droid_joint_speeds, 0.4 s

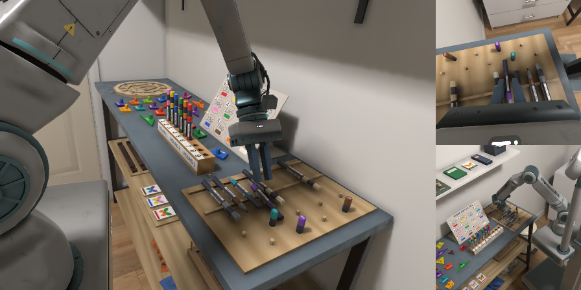R joints -37 40 -2 103 -31 60 -38, 489 171 74, 3 -55 -84, -100 -7 1, 17. Torso joints 518. Base. Camera 202 -280 391, 33 84 -43, 94 -33 7

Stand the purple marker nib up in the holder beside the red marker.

[-0.02, 0.08, -0.02, 0.03, -0.10, -0.09, 0.02, 0.85, 0.000, 0.000, 0.000, 0.000]
